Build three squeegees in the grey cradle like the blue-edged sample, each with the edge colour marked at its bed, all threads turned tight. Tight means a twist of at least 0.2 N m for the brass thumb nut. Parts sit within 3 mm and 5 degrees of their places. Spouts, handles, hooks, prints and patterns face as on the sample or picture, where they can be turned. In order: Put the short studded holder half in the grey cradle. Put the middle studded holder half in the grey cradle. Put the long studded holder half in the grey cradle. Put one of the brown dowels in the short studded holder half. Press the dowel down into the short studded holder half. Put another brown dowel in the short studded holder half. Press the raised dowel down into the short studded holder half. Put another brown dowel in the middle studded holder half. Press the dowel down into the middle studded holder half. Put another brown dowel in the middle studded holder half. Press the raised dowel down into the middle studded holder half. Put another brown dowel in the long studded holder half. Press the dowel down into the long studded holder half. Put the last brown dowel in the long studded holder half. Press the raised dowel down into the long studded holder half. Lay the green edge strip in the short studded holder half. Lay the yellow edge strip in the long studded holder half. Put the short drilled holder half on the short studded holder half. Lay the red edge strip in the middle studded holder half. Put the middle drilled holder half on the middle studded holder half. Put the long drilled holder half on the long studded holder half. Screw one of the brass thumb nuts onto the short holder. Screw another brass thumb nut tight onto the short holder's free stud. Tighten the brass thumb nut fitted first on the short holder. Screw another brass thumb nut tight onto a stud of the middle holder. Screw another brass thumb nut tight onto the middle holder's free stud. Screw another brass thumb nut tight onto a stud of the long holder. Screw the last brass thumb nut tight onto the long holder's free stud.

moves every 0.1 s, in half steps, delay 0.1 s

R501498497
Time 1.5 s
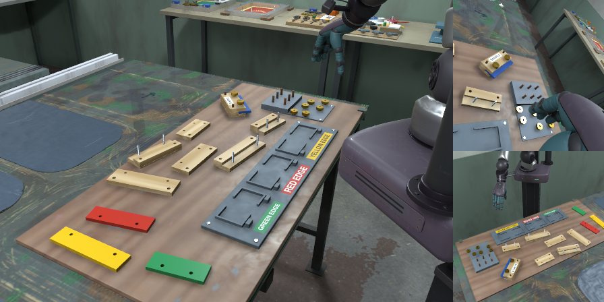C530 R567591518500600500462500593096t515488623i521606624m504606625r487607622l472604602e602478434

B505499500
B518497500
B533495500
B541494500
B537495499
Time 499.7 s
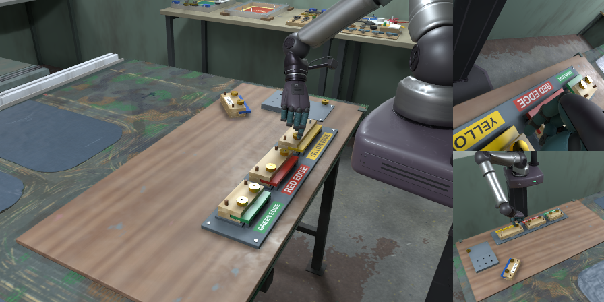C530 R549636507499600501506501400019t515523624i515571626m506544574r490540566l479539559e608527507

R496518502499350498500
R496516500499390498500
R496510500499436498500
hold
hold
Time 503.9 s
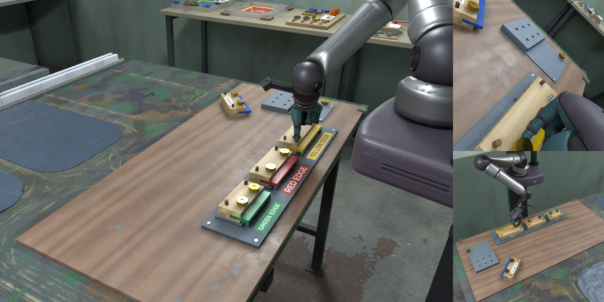C530 R549640508498600500540501592010t514528624i517561625m506545563r490543556l478541551e607536510

R498500494499650498500t507520494e447546514
R496500495499650498500e457522507
R497498497499650498500e468506502
R495498498500650500500
R497498499500650500500
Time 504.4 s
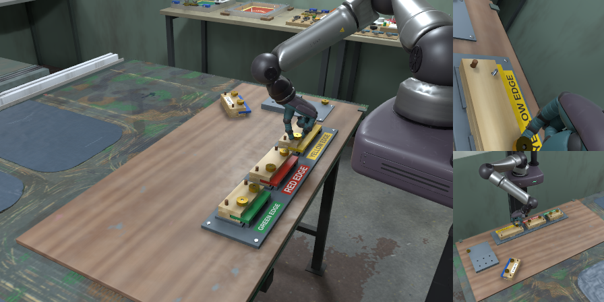C530 R549640508500600500599500512010t515529624i516562625m506545563r490543556l478541551e597545513

R497498499498650501500
R498498501498650501500
R500500500498650501500e588530491
R500500500500650500500
R501498502500626500500
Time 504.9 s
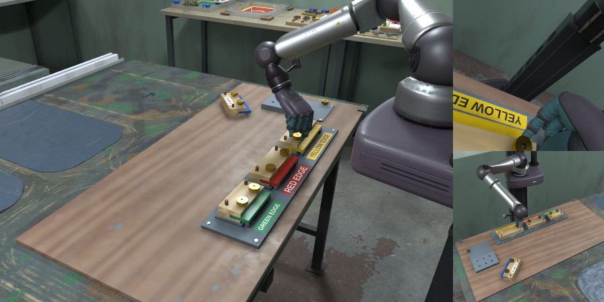C530 R549640507500600500561500421010t517529624i516562625m506545563r490543556l478541551e606549513

R501498502498582501500
hold
R500500500501514502500
hold
hold
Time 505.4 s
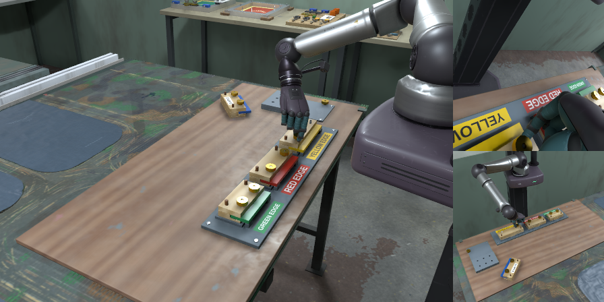C530 R549640508500600499510499400010t516529624i516563625m506545563r490543556l478541551e618551511

hold
Rt502514496i501486496
R502498499500496500500t501505499i500495499
R502498499500490500500t500499500i500501500
R499496498500478500500t501497500i501503500
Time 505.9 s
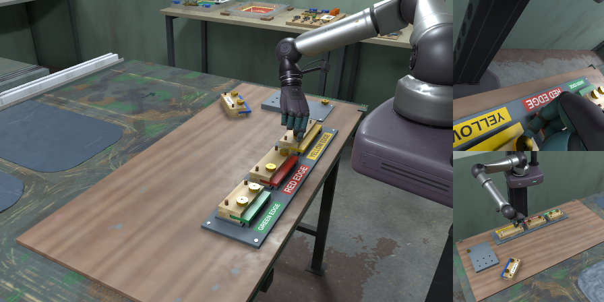C530 R549640508500600500510500400010t516529624i515563626m506545563r490543556l478541551e618551511

R499488498501440502500t501495500i501504500
R501482497503396501500t500494500i500506500m500499505r500499502l500499502e430486514
R501480497502362499500t499497500i499504500m500499506r500498506l500498505
R498484496502346499500m500500506r501498506l500499504
R498488496501342497500m500500506r500500502
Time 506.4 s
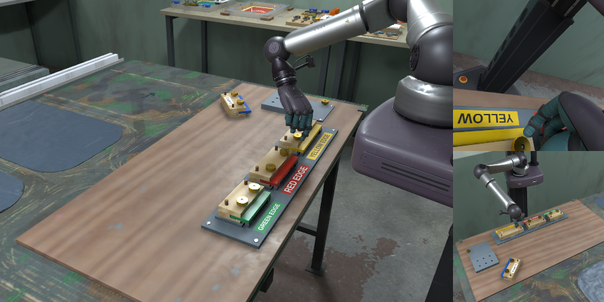C530 R549638508499600501554501416019t516523624i516570626m506544567r490541559l478540553e609549512

R499492498501340497500m500499505r500500502l501500502e435462499
R501496497501340497500t499500500r500500502e455458495
R499496498501340497500m500500502r500500503
R499498498501340497500r500500502l500500502e491446489
R501498497501340497500r500500502
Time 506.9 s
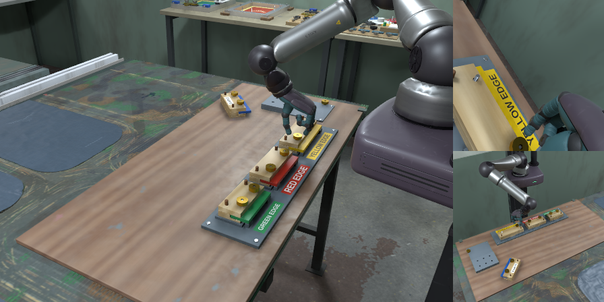C530 R549636508499600500600501510019t515523624i515570626m507543573r490541564l479540557e597541512

R501498497501340497500e531438481
R501496497500340500500
R500498496500340500500l501499501e577432466
R500498496500340500500e599432456
R500498494502340499500
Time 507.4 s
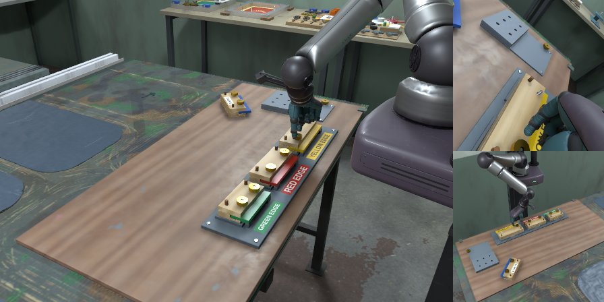C530 R549636508499600500536500593019t515523624i515570626m507544574r490541566l478539559e603528508

R502498495502338499500e614436437
R502498495503338501500
R505498496501338502500
R507498495500340500500
R509498496500340500500
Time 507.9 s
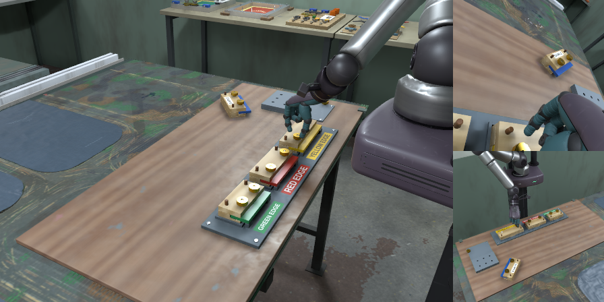C530 R548636508500600500432500574019t515523624i515570626m507544574r490541566l479539560e623516497

R510500498500340500500e532522499
R511500500500340500500e513544521
R508498503500340500500e481550538
R506498504498340501500
R504498505497340499500
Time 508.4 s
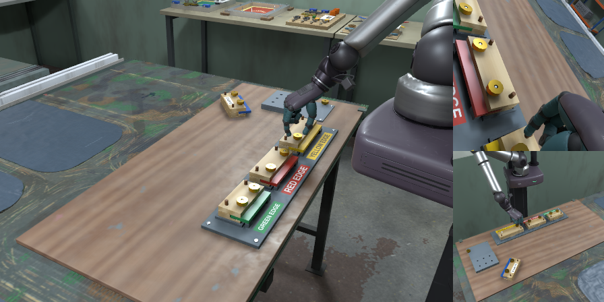C530 R549636507500600501404500472019t515523624i515570626m507544574r490541566l479539560e628518497

R502498504497340499500
R501498502499340498500
R499498503499340498500
R498500501499340498500
R496506502499342498500
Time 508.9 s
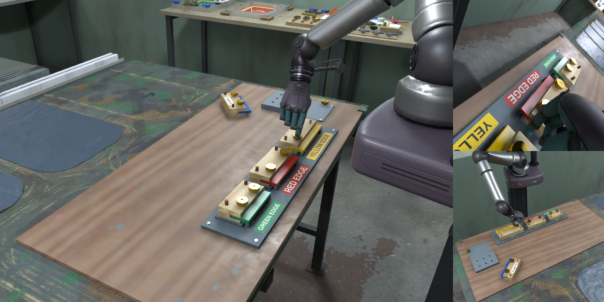C530 R549637507499600501483501401019t515523624i515570626m507544574r490541566l479539560e611528507

R498514501499342498500
R496518502501350497500
R496514500501390497500
R496508500501436497500
hold
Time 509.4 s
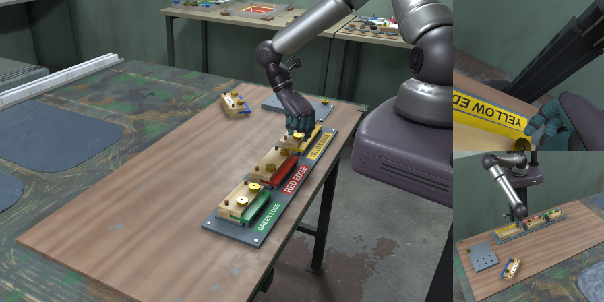C530 R549639507499600500576501435019t515523624i515570626m507544574r490541566l479539560e591530509

hold
hold
hold
R500498500
R503498501
Re508506503
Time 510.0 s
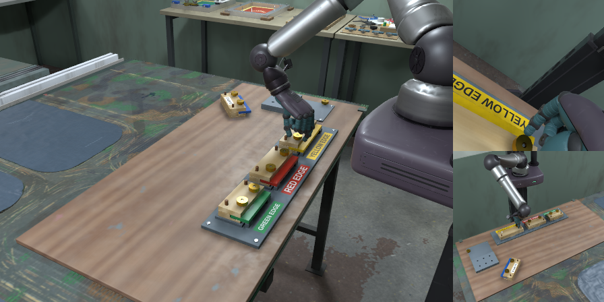C530 R549640507500600500583500445019t515523624i515570626m507544574r490541566l479539560e588530509

hold
hold
hold
hold
Rt500504500i500494500
hold
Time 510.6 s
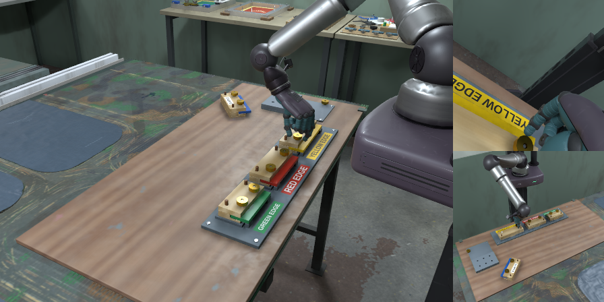C530 R549640508500600500583500445019t515523624i515570626m507544574r490541566l479539560e589530509

Rt500504500i500494499
Rt500504500i500494499
Ri500499500
Rt500499500
Rt500506499i501493498m500500499l500500499
Rt501513496i502486495m500500497r500500497l500500498
Rt502518495i503481494l501500497
Rm500500497r500500497
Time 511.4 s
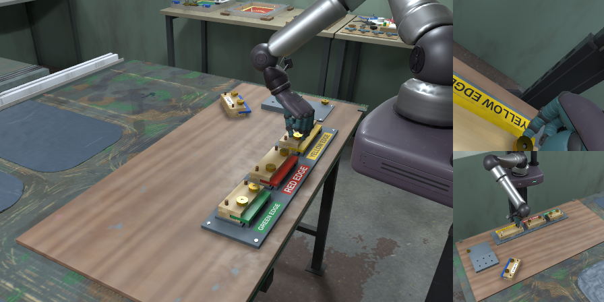C530 R549640508500600500583500445010t515529624i515564625m507544573r490541565l479539559e589530509

R499498498500524500500t501517495m500500497r500500497l501501497
R499500498500566500500m500500497
R502500499501604502500m500500497r500500497l500500498
R502500499499628503500t503517495i502483494m500500497r500500497l500500498
R502500499499638503500
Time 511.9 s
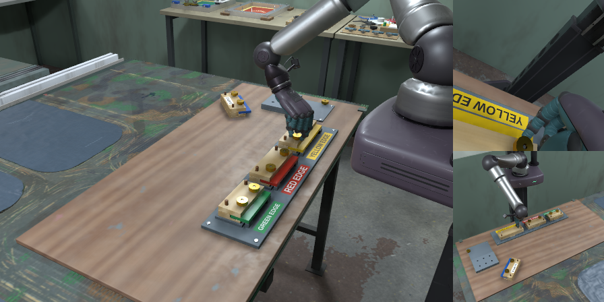C530 R549640508500600501565500424009t514529624i516563625m507544568r490540561l479540555e593531509

R502500499498642501500m500500497r500501497l500501498e604500489
R502498499498642501500
R502498499498642501500
R501500497498644501500t505518494m500501498r499501499l500501499
R501500497500644500500
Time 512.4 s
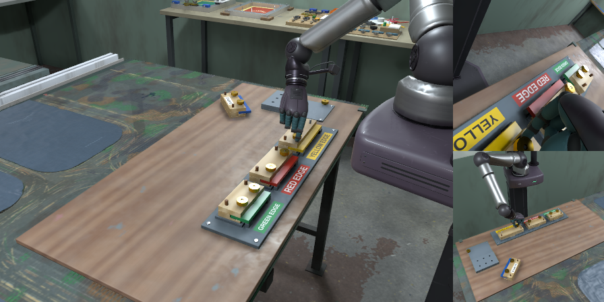C530 R549640508500600500476500403009t513529624i516562625m507544564r490541557l479540552e612530507

R501500497500644500500
R501500497501642502500t505518495r500501499l500501499
R501498497501642502500
R503498497501642502500
R503500497501644502500
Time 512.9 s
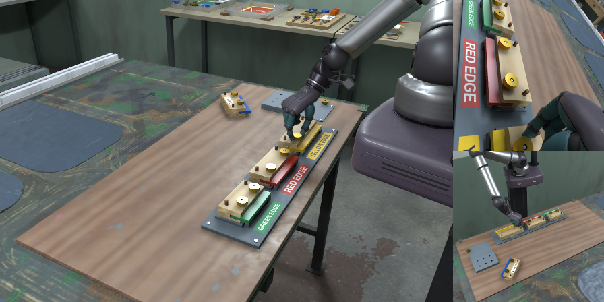C530 R549640508500600500406500467010t514529624i516562625m507545563r490542556l478542551e628522499

R503500497500644500500
R503500497500644500500e473494509
R502500495500642500500t505519494i502485495
R502500495502642499500e444534543
R502500495501642497500
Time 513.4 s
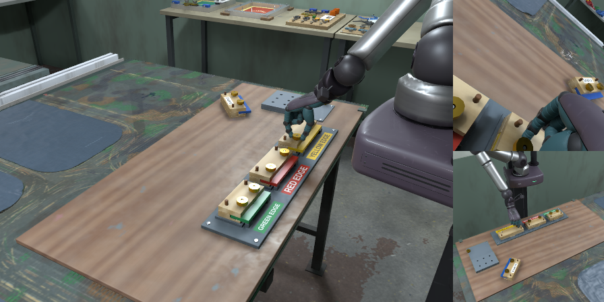C530 R549640508499600499420500561010t514528624i516561625m507545563r490543556l478542551e626518497

R502500495501642497500e407562558
R502500495501642497500
R502500495501642497500e404576551
R500500494501642497500
R500500494498642496500e421578535
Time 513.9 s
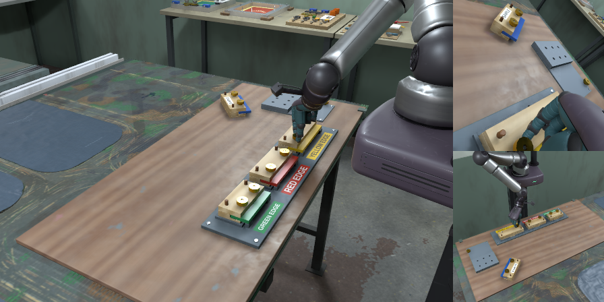C530 R549640508498600500507500600010t514528624i515562625m507545563r490543556l478542551e610529507

R498500494498642496500
R498500494499630498500e457568520
R498500494499610498500
R498500496499588498500
R498500496499570498500
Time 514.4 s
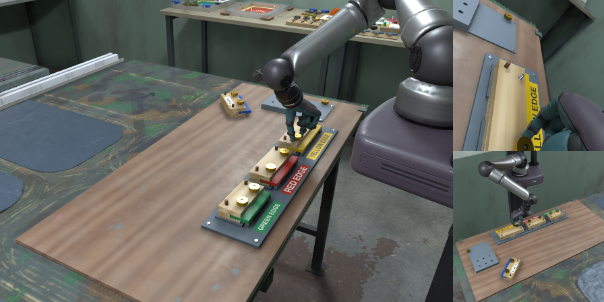C530 R549640508499600500584500555010t514529624i516562625m507545563r490543556l478542551e599543512

R498500496500552500500e488510503
Rt507518495
hold
hold
hold
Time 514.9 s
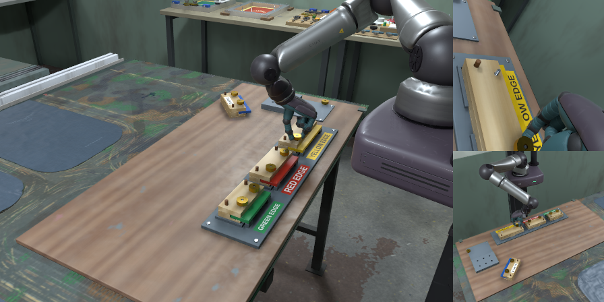C530 R549640508500600501597500524009t513529624i516563625m507545563r490543556l478542551e597545513

hold
Rt509528489i505474489m500500501r500500501l501500501
Rt510541479i508462479
R499500498500514500500t510542478i509461478
R499500498500536500500t510543477i509460477r500501499
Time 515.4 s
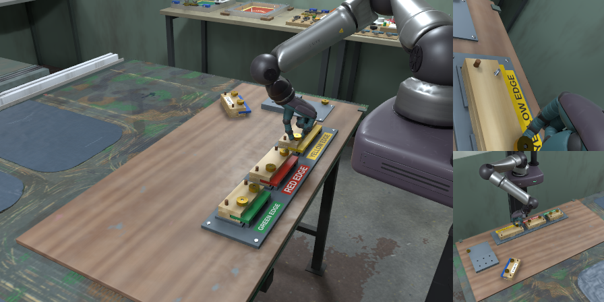C530 R549640508500600500597500523008t514530624i515562625m507545563r490543557l479542551e597545513

R502500499500556500500m500500499e498506501
R502500499498570501500l500500499e497494499
R502500499498568501500
R501498497500560500500
R502498499500550500500
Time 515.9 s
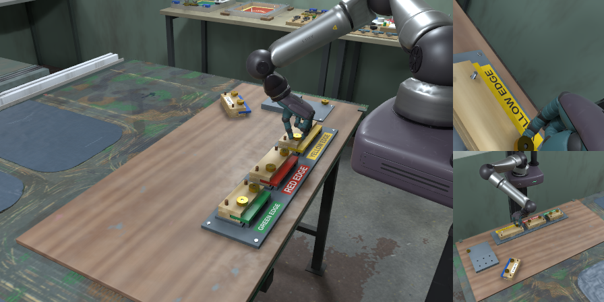C530 R549640508500600500599500485008t513531624i516563625m507545563r490543556l478542551e597545513

R502500499500544500500
R502500499501542502500
R502500499501540502500
R501498497500540500500t513542477
R501500497500540500500
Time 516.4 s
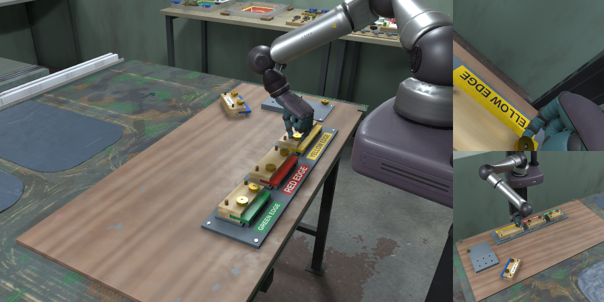C530 R549640508500600500590500457008t512531623i516563625m507545563r490543556l478542551e599547513

R501500497500540500500
R502500499501540502500
R502498499501540502500
R502498499500540500500
R502500499500542500500e523514499
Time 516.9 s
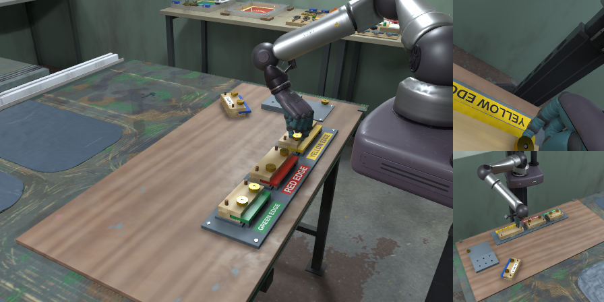C530 R549640508500600501575500434008t513531624i516563625m507545562r490543556l478542551e602548513

R500500500500542500500
R501500497499542503500
R499498498501540502500
R499498498501536502500t516542477
R499498498500528500500
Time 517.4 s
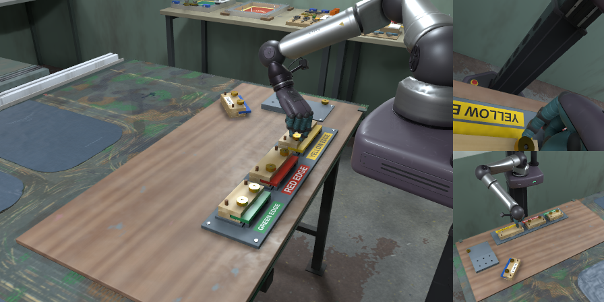C530 R549640508500600500554500416007t510531623i516562625m507545562r490543556l478542551e607550513

R499498498500522500500
R499500498500518500500
R499500498501516502500t518542476i508460477
R499498498501516502500
R499498498501514502500
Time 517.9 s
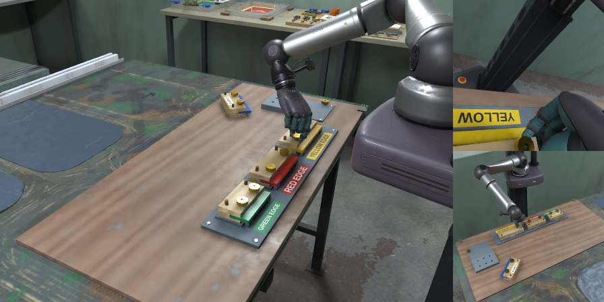C530 R549640508500600500542500409007t511531623i517563625m507545563r490543556l478542551e610550512

R501498497500514500500
R501500497500514500500
R501498497500498500500
Rt518543476
hold
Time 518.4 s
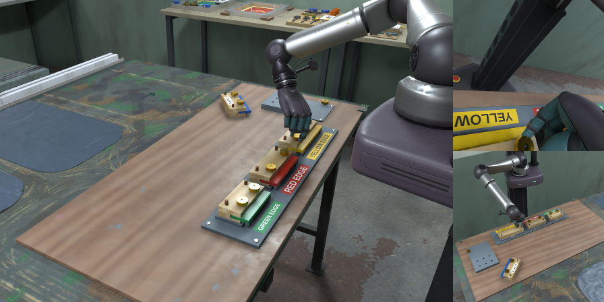C530 R549640508500600500538500407008t511531623i516563625m507545562r490543556l478542551e611550512

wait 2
Rt513528489i504474489
Rt502505499i500495499
R499496498t500499500i501502500
R500492500t500497499i501504500
R502478506t502492500i501508500m500500502r500499501l500499501
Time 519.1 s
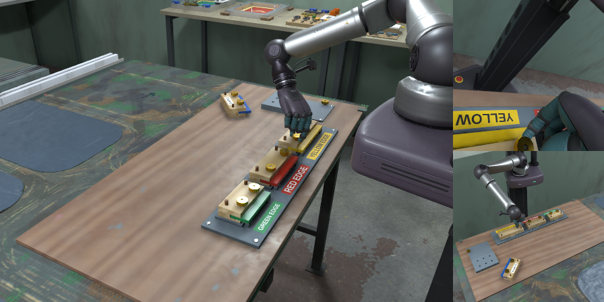C530 R549640508500600500540500408010t511529624i516564626m507545562r490543556l478542551e611550512

R509462516500498500500t503492500i499508500m500499506r500499502
R526454546500488500500t503496501i499504500m500498507r500498506l501498505
R542456580500476500500i499500500m499499507r500499504l500499504
R556470609500452500500t501502501m499500506r500499507l501499506
R563484623502428499500r500499505
